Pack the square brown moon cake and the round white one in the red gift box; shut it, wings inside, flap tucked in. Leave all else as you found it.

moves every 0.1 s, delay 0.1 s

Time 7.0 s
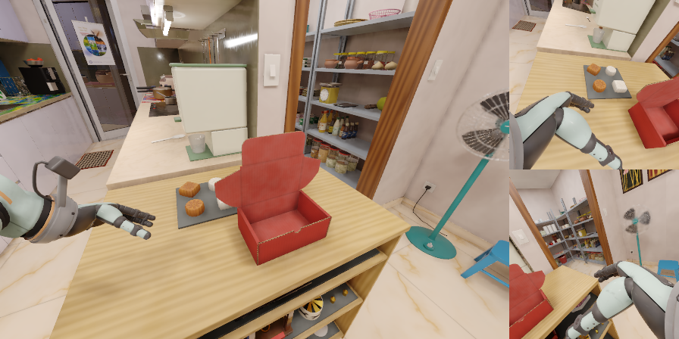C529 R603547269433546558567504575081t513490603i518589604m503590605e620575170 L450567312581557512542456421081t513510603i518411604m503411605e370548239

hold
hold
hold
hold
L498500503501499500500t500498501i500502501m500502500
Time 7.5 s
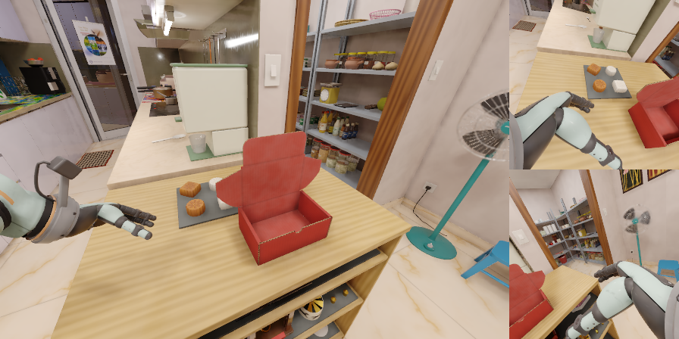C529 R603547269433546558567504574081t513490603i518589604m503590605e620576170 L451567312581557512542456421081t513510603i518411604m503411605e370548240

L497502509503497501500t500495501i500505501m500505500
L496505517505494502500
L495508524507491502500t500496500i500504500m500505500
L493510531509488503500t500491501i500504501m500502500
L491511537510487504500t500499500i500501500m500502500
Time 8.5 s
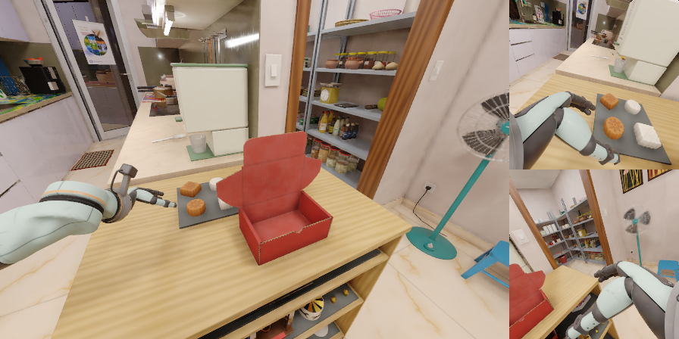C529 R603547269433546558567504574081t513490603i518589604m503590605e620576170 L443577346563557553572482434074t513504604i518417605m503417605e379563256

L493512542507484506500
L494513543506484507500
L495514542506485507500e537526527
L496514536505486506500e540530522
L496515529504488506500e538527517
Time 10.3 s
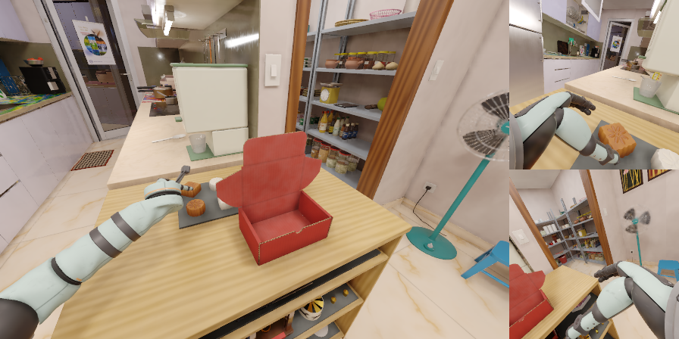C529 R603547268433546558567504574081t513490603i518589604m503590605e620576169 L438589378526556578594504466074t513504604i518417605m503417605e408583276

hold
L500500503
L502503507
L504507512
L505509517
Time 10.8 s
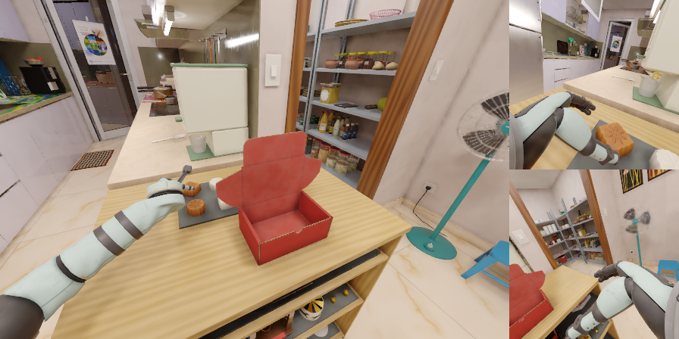C529 R603547269433546558567504574081t513490603i518589604m503590605e620576169 L439591381526557578594504466074t513504604i518417605m503417605e409583277

L504510518
L504512515
L503512510
L502512506t500497500i500503500m500503500
L501509504t500491500i500508500m500508500
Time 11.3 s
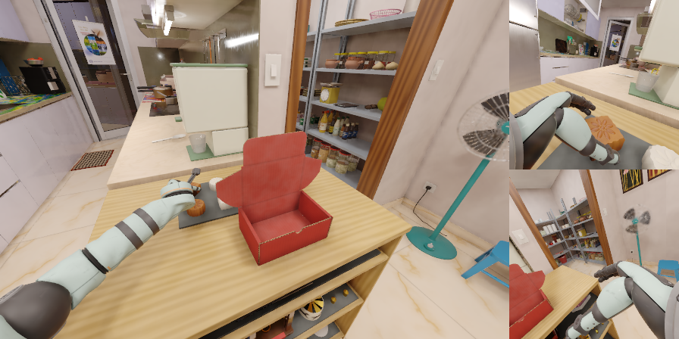C529 R603547268433546558567504574081t513490603i518589604m503590605e619576169 L441598389526557578594504466074t513504604i518417605m503417605e417582281

L500505502t500488500i500512500m500512500
Lt500488500i500511500m500512500
Lt500488500i500511500m500512500
Lt500498500i500501500m500499500
Lt500494500i500501500m500499500
L500498499t500493500
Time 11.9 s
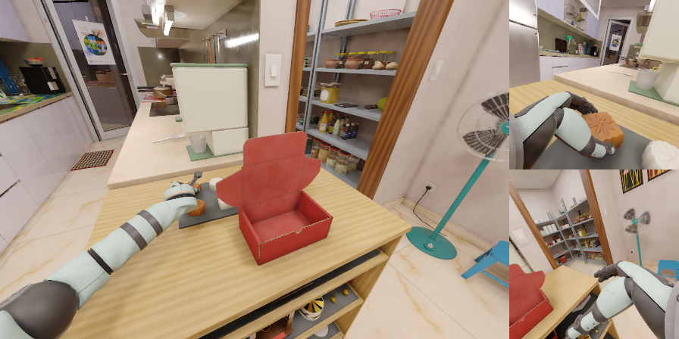C529 R603547268433546558567504574081t513490603i518589604m503590605e619576169 L441600390526556578594504466054t513495605i518429606m503429606e419583282

L500495499t500492500i500503500m500502500
L499490498500501500500i500505500
L500482493500502500500m500504499e491494499
L502476486500504501500t501495500e485494497
L504471478499507502500e479496493
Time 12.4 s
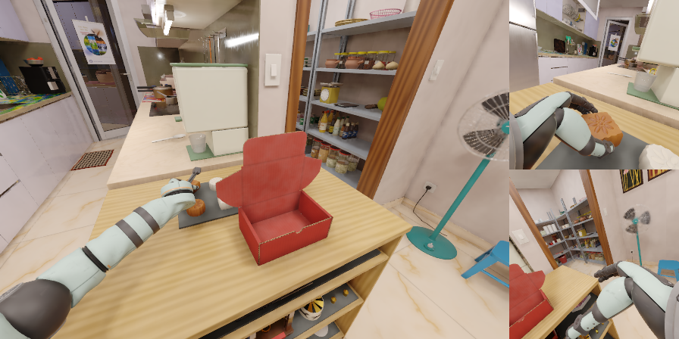C529 R603547268433546558567504574081t513490603i518589604m503590605e619576169 L442595388527557578593505464051t512492605i518429605m503428605e417581281

L505468471498509503500t501494500m500504500e476496491
L507468465498511504500e474496488
L509470460498512504500e474495487
L510473457498512504500e476494487
L511476456497512505500t500494499i499503499m501504499e479493488
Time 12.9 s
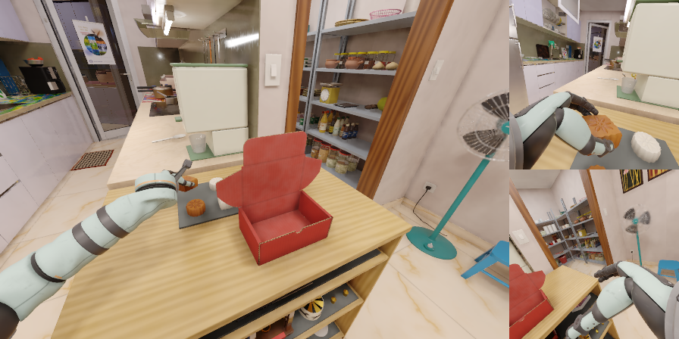C529 R603547268433546558567504575081t513490603i518589604m503590605e620576169 L446579370537561570584510447048t513491605i518431605m503429606e404579276

L513478455497511505500e482493490
L516480455497511504500e486492492
L519483456497511504500e490492495
L522485457496511505500e495491499
L527488459496511505500e501491504
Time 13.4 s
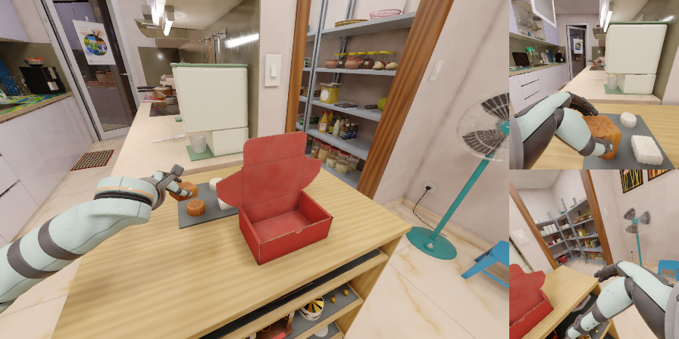C529 R603547269433546558567504575081t513490603i518589604m503590605e620576169 L456570346544568559571514431047t513490604i517432605m503429605e394575270

L532490461496511505500
L536494467496510505500
L540496473496510505500
L545499481496510504500
L548502489496510504500
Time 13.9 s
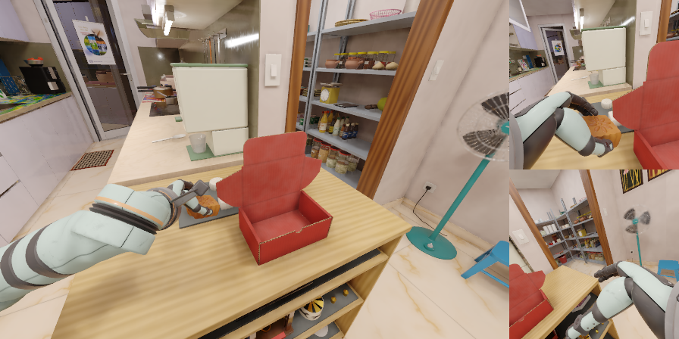C529 R603547269433546558567504574081t513490603i518589604m503590605e620576170 L475567329547575545555515418046t513490604i517432605m503430605e400571276

L548504497495509505500t501493500i500503501m500505500
L548506503495509505500
L547507510496509504500
L546508515496509504500
L544508519496508504500
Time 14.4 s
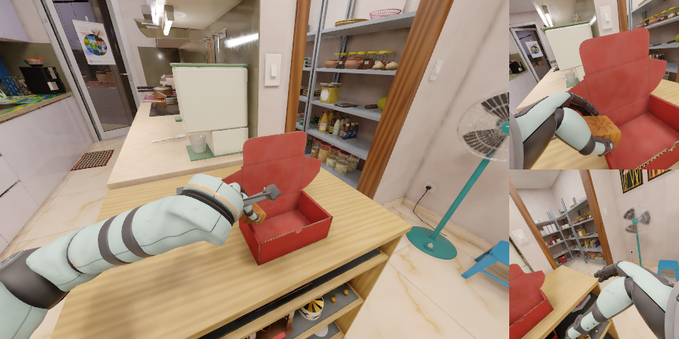C529 R603547269433546558567504574081t513490603i518589604m503590605e619576169 L502571330546583530539511409045t513489605i518433606m503430606e421568287

L543508522496508503500
L541509525496508503500
L539509526496508503500
L535508524496507503500
L529506521497505502500
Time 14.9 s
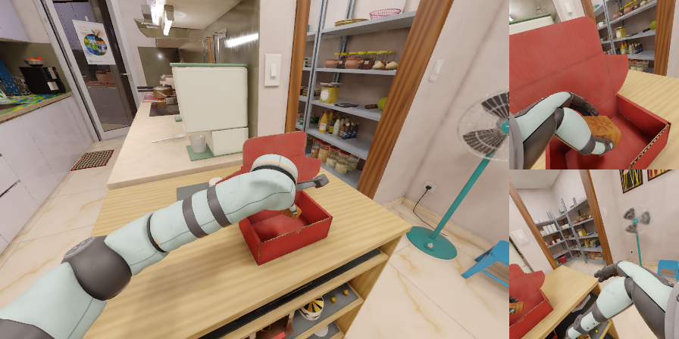C529 R603547268433546558567504574081t513490603i518589604m503590605e619576169 L525578343543589515524505403045t514489605i518433606m503430606e443566290

L520503516498503501500
L511501511500502501500t499494499
L504499505
hold
L499498499500500499500
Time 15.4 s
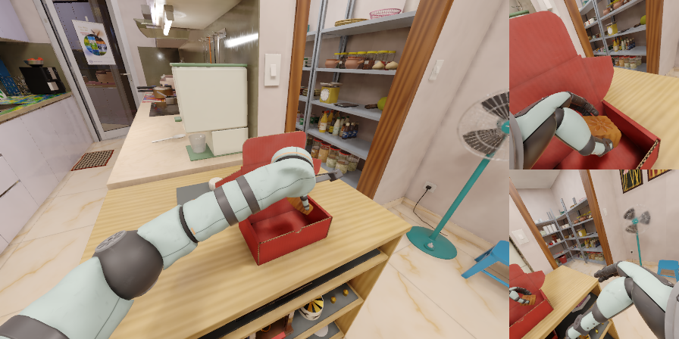C529 R603547268433546558567504574081t513490603i518589604m503590605e619576169 L533580349540591510519503402045t513489604i518433606m503430606e455562289

hold
L499499499
L499503499
L498509499
L498518498
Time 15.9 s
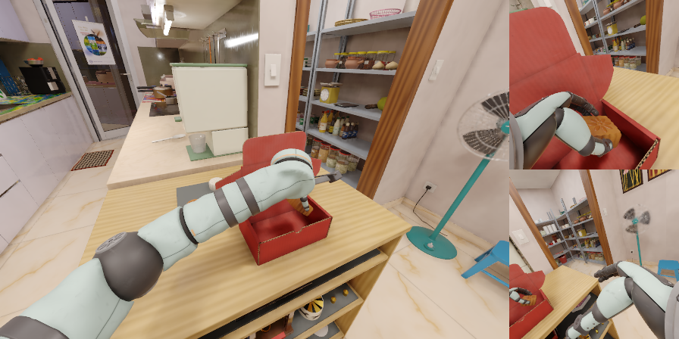C529 R603547268433546558567504574081t513490603i518589604m503590605e619576169 L534581349541591510519502402045t513489604i518433606m503430606e455563289

L498525498
L499528499
L499528499
L498524498e498511498
L498518498e498507498
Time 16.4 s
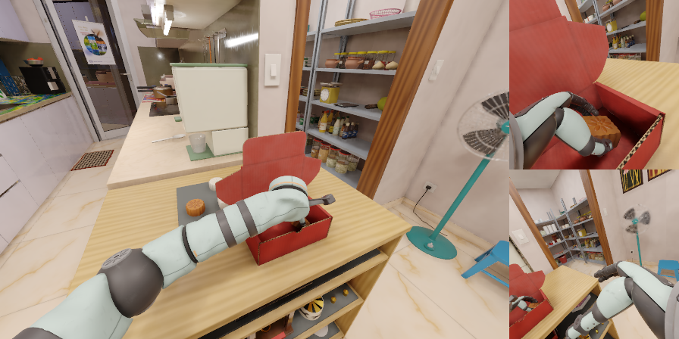C529 R603547268433546558567504574081t513490603i518589604m503590605e619576169 L533596349541591510519502402045t513489604i518433606m503430606e454571288

L499513499
L500510500t500494500i500503500m500503500
Lt500497500i500502500m500501500
L500502500t500499500i500501500m500499500
Lt501500500i500499500m500497500
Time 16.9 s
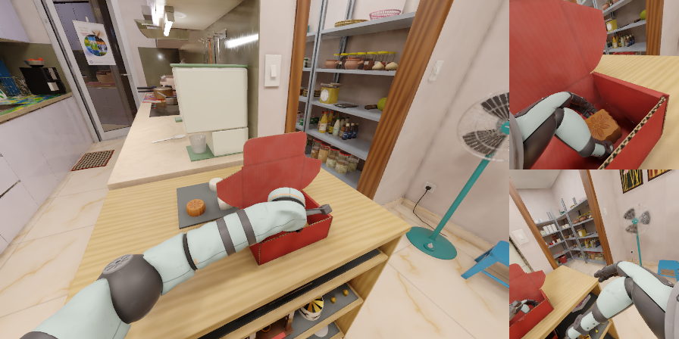C529 R603547269433546558567504574081t513490603i518589604m503590605e619576170 L533602349541591510520502402048t512492604i518431606m503432605e453574288

Lt500501500m500497500
Lt500501500i500498500m500496500
Lt500505500i500494500m500494500
Lt500508500i500490499m500493500
Lt500507500i500493500
Lt500503500i500497500
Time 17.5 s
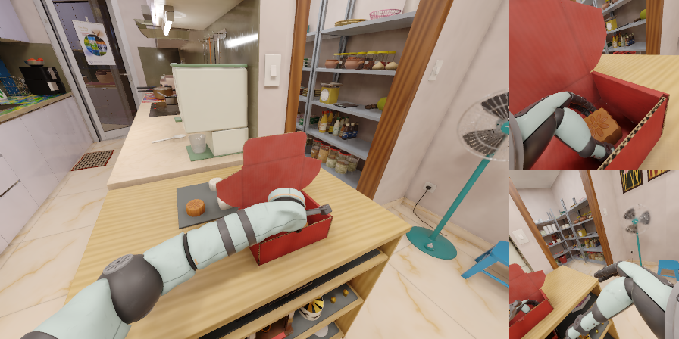C529 R603547269433546558567504574081t513490603i518589604m503590605e619576169 L533602349541591510519502402060t512497604i518425606m503425605e453574287

hold
hold
L499493499
L499486499
L499478498
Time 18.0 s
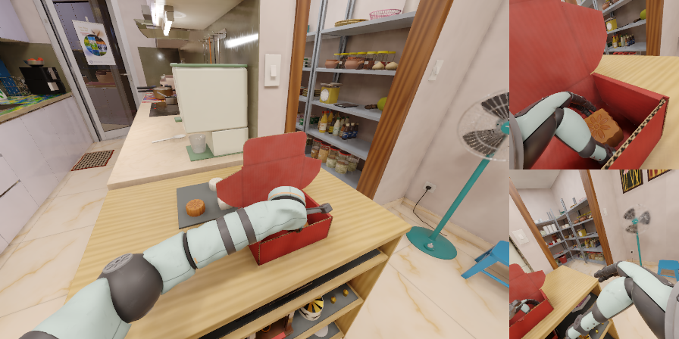C529 R603547269433546558567504574081t513490603i518589604m503590605e619576169 L533600349541591510520502402066t512500604i518421606m503422605e454573287

L498470497t500502501i500498500m500497500
L495463494501499500500t500504501i500496500m500496500
L491459491503498499500t500504500m500496500
L484459486504497499500e485486505
L479461481505496499500e480488504
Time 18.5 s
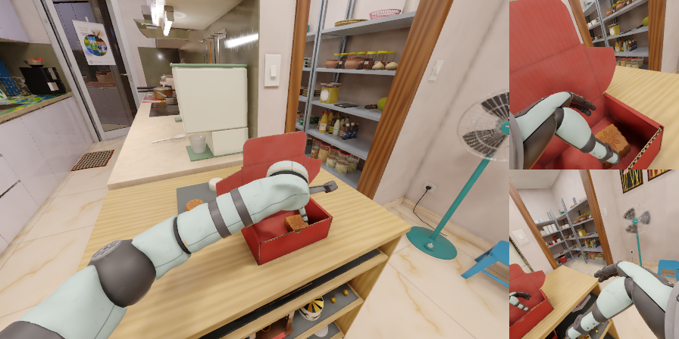C529 R603547269433546558567504574081t513490603i518589604m503590605e619576169 L530582347542590514522505402073t512504605i518418606m503418605e452567289

L474463478506494498500e477491503
L470464477506494498500
L466466479505494498500
L463468481505494497500
L460472484505494497500
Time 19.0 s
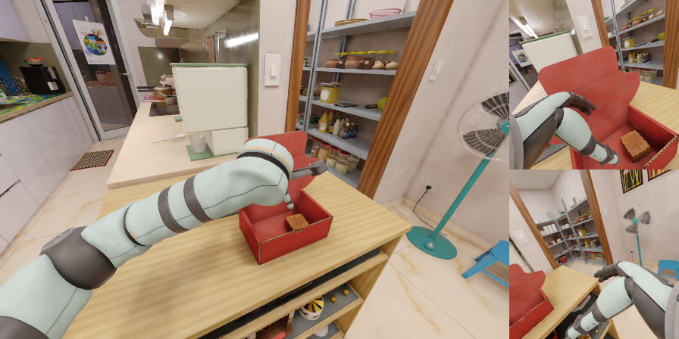C529 R603547268433546558567504575081t513490603i518589604m503590605e619576169 L515563336543586528532515406074t512504604i518417606m503418605e438561291

L457474487505494497500
L454478492505495497500
L452483496504495497500
L451489502503494496500
L451494508504494495500
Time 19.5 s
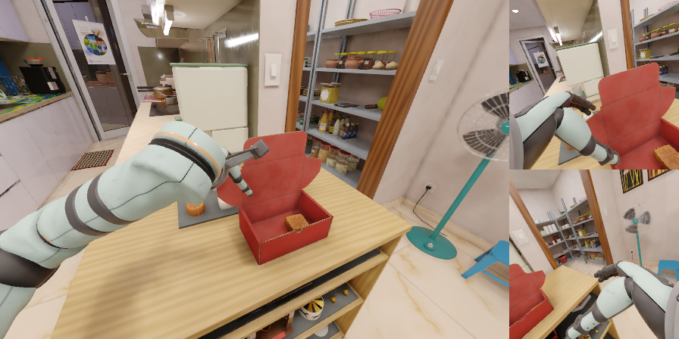C529 R603547268433546558567504575081t513490603i518589604m503590605e619576169 L491551332545579541543521412074t512504604i518417606m503418605e419559287

L453500514504494495500
L456506519503495495500
L459511525503495495500
L464516528503494495500
L470521531503494494500
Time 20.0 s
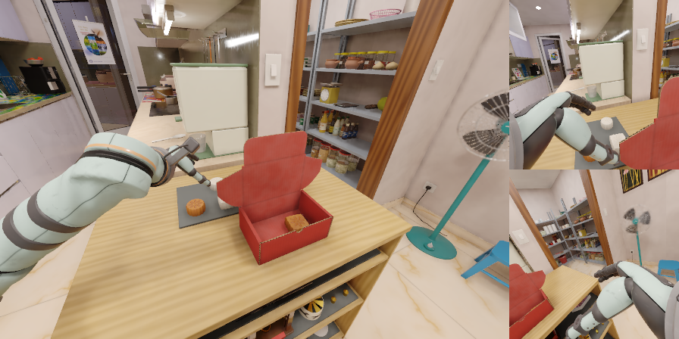C529 R603547268433546558567504574081t513490603i518589604m503590605e620576170 L468554343548572550553521418074t512504604i518417606m503418605e402567278

L474524534502495494500
L480526536502495494500
L484527537502494493500
L489529537502494493500
L493530538501494493500
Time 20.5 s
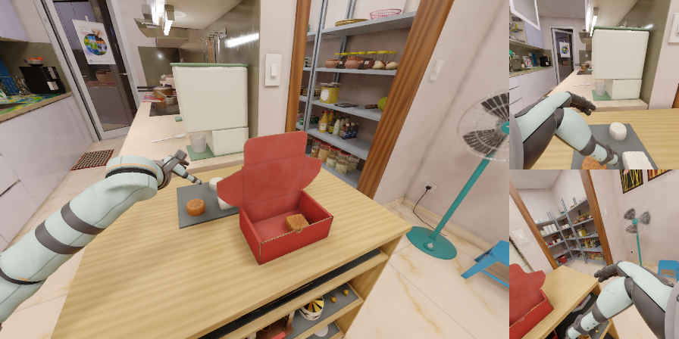C529 R603547268433546558567504574081t513490603i518589604m503590605e620576169 L456568364551564557564516425074t512504604i518417606m503418605e400578274

L496530538501494492500
L499530537501495492500e522506510
L501527533500495493500
L502522528500495494500
L503515520500497495500
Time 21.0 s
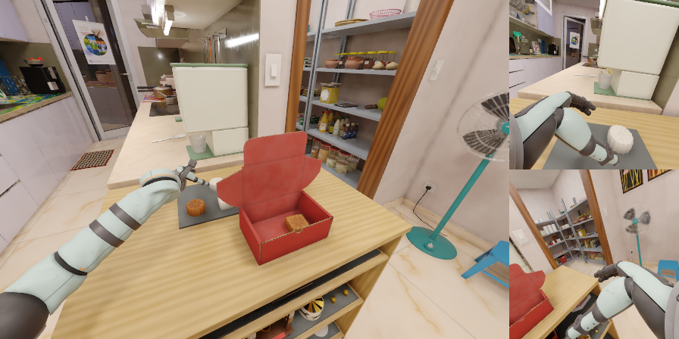C529 R603547268433546558567504574081t513490603i518589604m503590605e620576169 L454585384554557562572507431074t512504604i518417606m503418605e410582278

L503509511500498497500
L502503504
hold
L500498499
hold
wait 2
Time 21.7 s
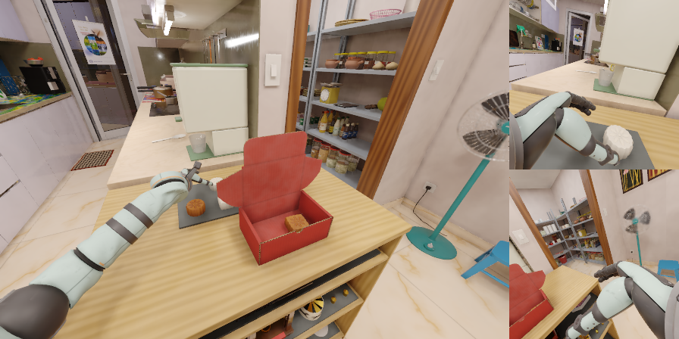C529 R603547268433546558567504574081t513490603i518589604m503590605e619576169 L455589389554556563574505433074t512504604i518417606m503418605e416583281

L502501502
L505503506
L509506511
L512510515
L513512515
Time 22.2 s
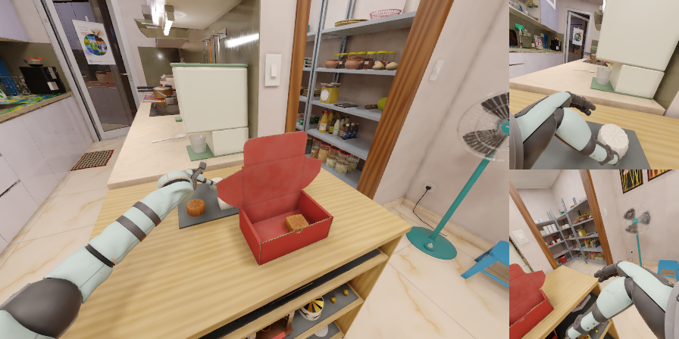C529 R603547268433546558567504574081t513490603i518589604m503590605e620576169 L459591393554556563574504433074t512504604i518417606m503418605e420582282

L512513513
L509513509
L505512506t500497500i500502500m500502500
L503509503t500491500i500507500m500508500
L501505501t500488500i500511500m500512500
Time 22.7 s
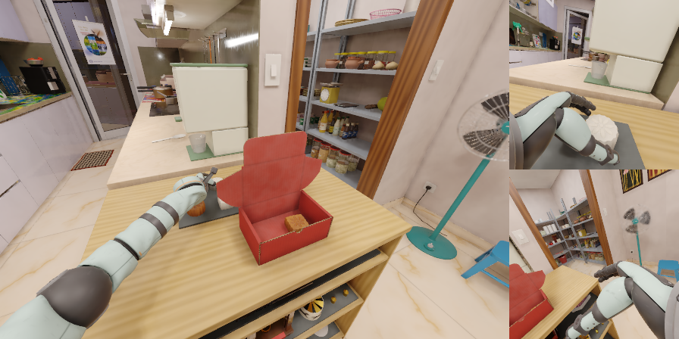C529 R603547268433546558567504574081t513490603i518589604m503590605e619576169 L464599399554556563574504433072t512503604i518419606m503418605e431579286

Lt500488500i500510500m500512500
Lt500488500i500510500m500512500
Lt500499500i500499500m500500499
Lt501495500i499501500m500500499
Lt501493500
L499495498i500503500m500502500
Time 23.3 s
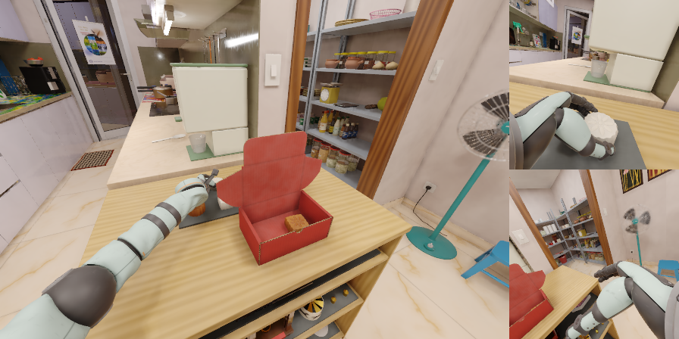C529 R603547268433546558567504574081t513490603i518589604m503590605e619576169 L464600400554556563574505433054t512494605i518427606m503428605e433579286

L499490498t500494500m500503500
L499481495500501501500i500504500
L498473491499501502500m501504500
L497465486498502503500e482491500
L497459482498504504500e479488500
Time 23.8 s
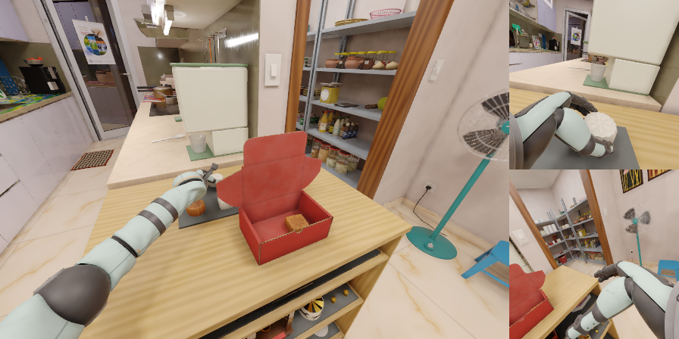C529 R603547268433546558567504574081t513490603i518589604m503590605e619576169 L464593398554557562573505432052t512492605i518428606m503428605e430578286

L497457477497505506500e480488499
L498456474497506506500e481487498
L500456471497506506500t500494500i500503500e483486498
L501458469496506506500e485485499
L502460467496506506500
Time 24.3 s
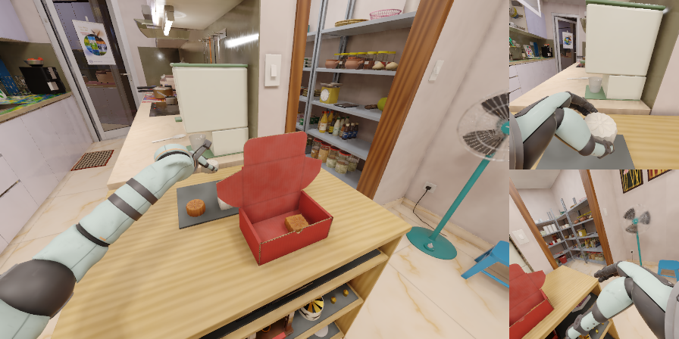C529 R603547268433546558567504575081t513490603i518589604m503590605e619576169 L463572386552565555567509426050t512492605i518429606m504429605e418572285

L504462465496506506500
L507464463496506506500
L509466461496506506500
L511470460496506506500
L514475459496506506500
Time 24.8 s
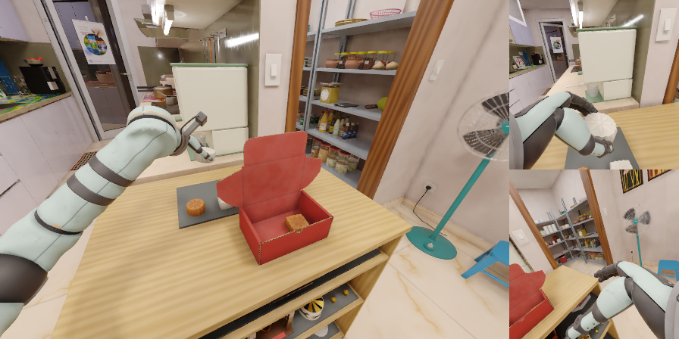C529 R603547268433546558567504575081t513490603i518589604m503590605e620576169 L466552366549574545557511419049t512491605i518429606m504430605e413564284

L518480458495506506500
L522485459495506505500t501494500i500503500m499503500
L526492461495506505500
L529499463495506505500
L533508469496507505500
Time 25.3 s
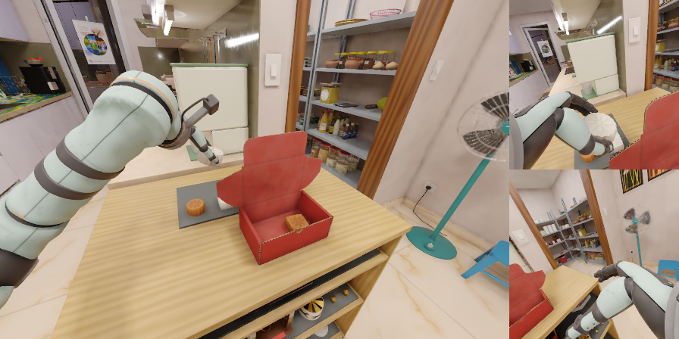C529 R603547268433546558567504574081t513490603i518589604m503590605e620576169 L477544344545582535547511412048t512491605i518429606m503430606e413556285

L535515475496507505500
L536522483495506505500
L536527491495506505500
L535531499495507504500
L533532505496507504500
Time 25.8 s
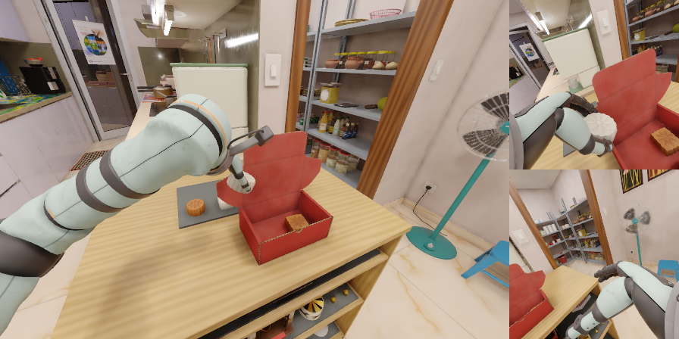C529 R603547268433546558567504574081t513490603i518589604m503590605e619576169 L496555333540589523536508407048t512490605i518430606m503430606e423555289

L530533510497507504500
L528534513497507504500
L525530514497506503500
L520525514498505502500i500504499m500503499
L513517511499503501500
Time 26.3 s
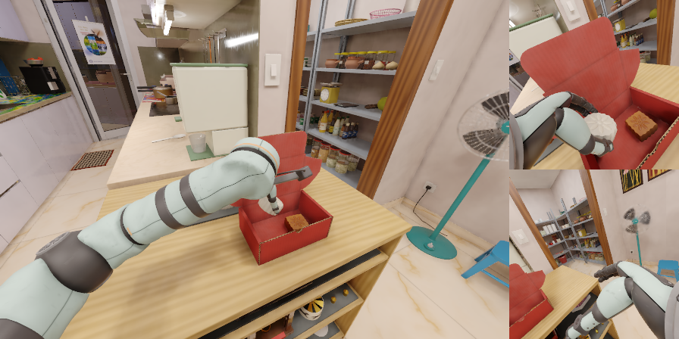C529 R603547268433546558567504574081t513490603i518589604m503590605e619576169 L513574338535593511523503403048t512490605i518430606m503430606e437564290

L507511507499502501500
hold
L500499500
hold
L499498499
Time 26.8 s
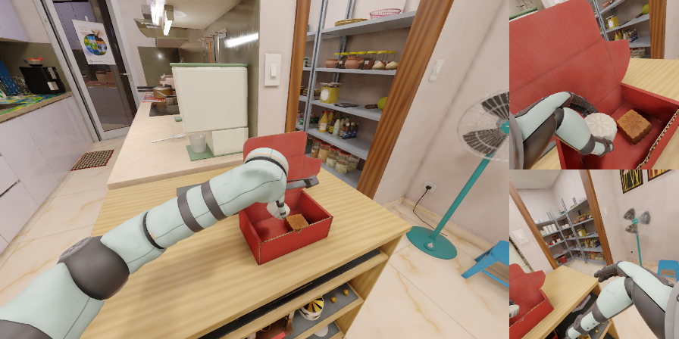C529 R603547268433546558567504574081t513490603i518589604m503590605e619576169 L518580342533594508519502402047t513490605i518431605m503431605e442566290

L499499499
L499503499t500494499
L500509499
L500518499
L500526499
L500529499
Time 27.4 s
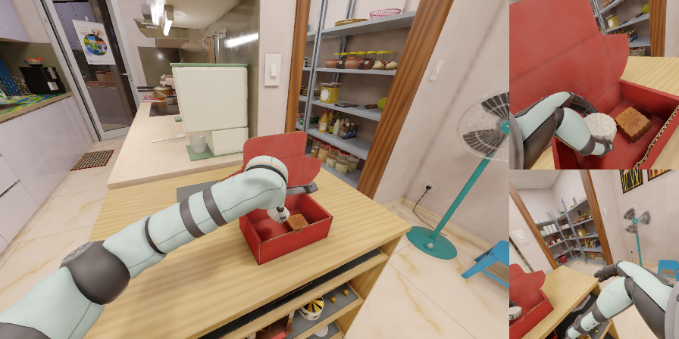C529 R603547268433546558567504574081t513490603i518589604m503590605e619576169 L518585342533594508519502402046t512490604i518431605m503431605e441569289

L499528499
L499524499
L499519498
L499511498
L499506499t499496500i500502500
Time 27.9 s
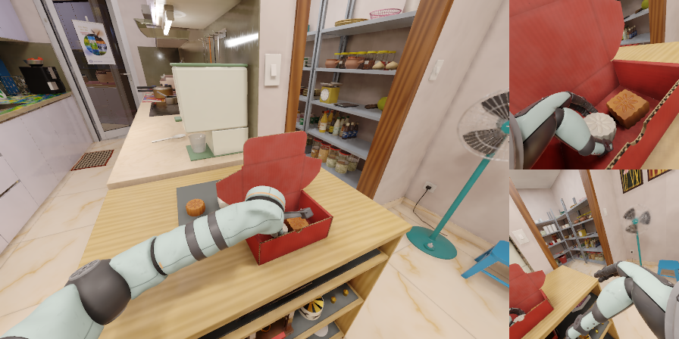C529 R603547268433546558567504574081t513490603i518589604m503590605e619576169 L518599342533594508519502402046t512490604i518431605m503431605e441577287

Lt500499500i500501500m500501500
Lt500501500i500499500m500499500
Lt500502500i500498500
L499498499t500502500i500497500m500498500
Lt500503500i500497500m500497500
